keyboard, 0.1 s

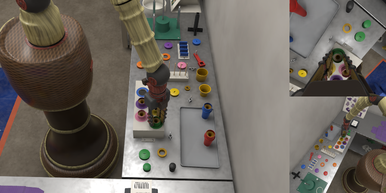R 44 1001 677, 0 100 0, -82 0 -58, 38. Camera 1093, 0 78 62, 100 0 0

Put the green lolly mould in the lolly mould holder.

> z13
